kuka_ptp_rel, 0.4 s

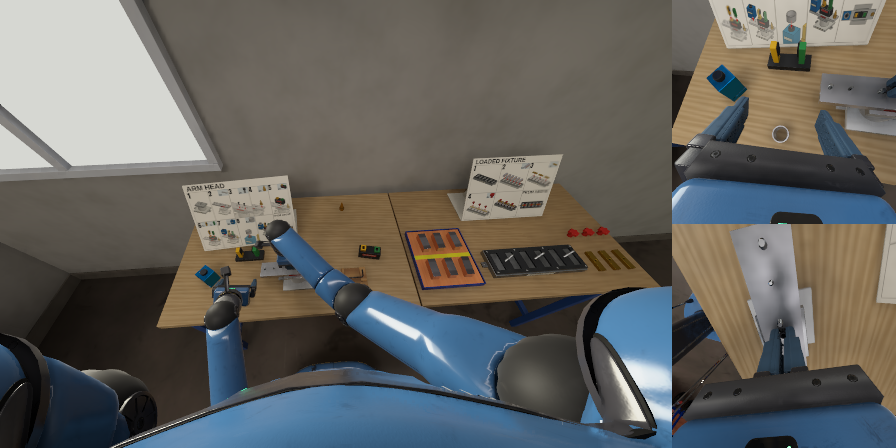R joints -40 35 55 0 -91 130, 508 143 105, 0 0 -100, 100 0 0, 8. L joints 15 -24 123 0 -54 161, 429 312 142, 68 19 -71, 2 -97 -24, 94. Torso joints 831. Base. Camera 104 -5 889, 60 -4 -80, -7 -100 0

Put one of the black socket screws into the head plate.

R: PTP_REL {A1 -0.01, A2 -0.41, A3 0.84, A4 -0.01, A5 -0.41, A6 0.01}
R: GRIP(0.0)
